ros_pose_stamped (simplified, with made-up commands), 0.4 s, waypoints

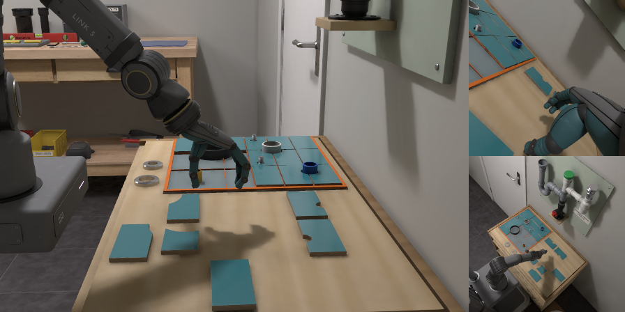R 448 -49 88, 1 1 -100, 100 0 1, 60, tips 13 3 104, 18 75 105, 3 76 105. Base. Camera 432 -878 406, 5 95 -31, 100 -6 0
pose: {position: {x: 0.4479, y: -0.0491, z: 0.0883}, orientation: {x: 0.706, y: 0.708, z: 0.007, w: 0.003}}
gripper: {position: 0.0601}
thumb: {thumb_x: 0.0129, thumb_y: 0.0028, thumb_z: 0.1043}
index: {index_x: 0.0177, index_y: 0.0752, index_z: 0.1054}
middle: {middle_x: 0.0035, middle_y: 0.0758, middle_z: 0.1050}
base: {forward: 0.0000, left: 0.0000, turn_left: 0.000}

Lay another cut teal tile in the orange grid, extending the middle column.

pose: {position: {x: 0.4369, y: -0.0581, z: 0.0891}, orientation: {x: 0.703, y: 0.712, z: 0.004, w: 0.006}}
gripper: {position: 0.0598}
thumb: {thumb_x: 0.0128, thumb_y: 0.0025, thumb_z: 0.1043}
index: {index_x: 0.0177, index_y: 0.0742, index_z: 0.1054}
middle: {middle_x: 0.0035, middle_y: 0.0751, middle_z: 0.1043}
